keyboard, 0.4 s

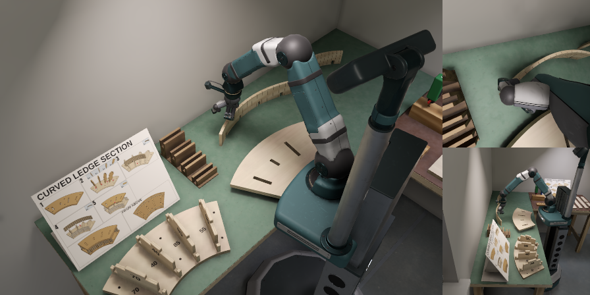R 12 1199 1181, -20 80 -57, 28 61 75, 0, tips 55 49 67, 20 35 73, 6 36 72. Base. Camera 1322, 0 75 66, 100 0 0

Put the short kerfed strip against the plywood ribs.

> d21 w79 e11
